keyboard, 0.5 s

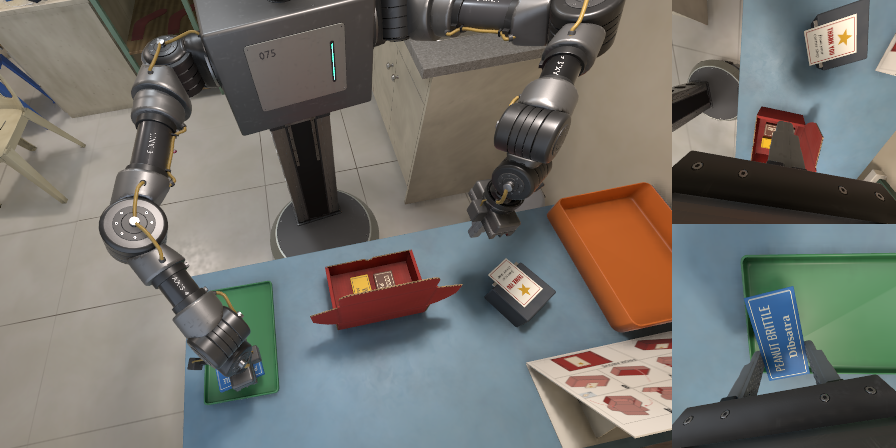R -269 888 102, -8 100 -3, -37 0 93, 55. L 269 686 356, -9 100 -2, 18 0 -98, 0. Base. Camera 1717, -5 87 49, 100 6 0

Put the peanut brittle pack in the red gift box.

R> d36 r58 w63 q19 x4
